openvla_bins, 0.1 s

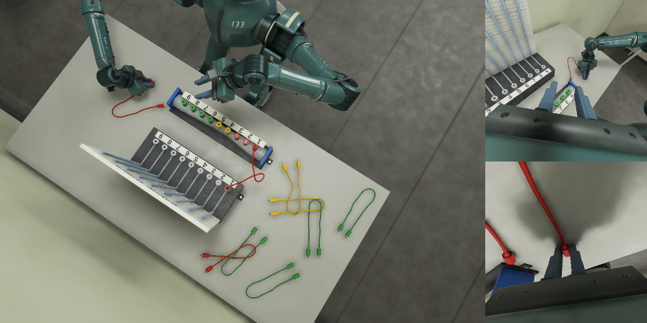R -381 -322 1226, 41 -13 90, -52 -85 11, 15. L -130 -217 897, -78 10 61, -3 -99 13, 34. Base. Camera 1187, 0 -13 -99

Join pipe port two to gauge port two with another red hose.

128 128 127 128 128 128 0 128 128 128 128 128 128 78 128 128 128
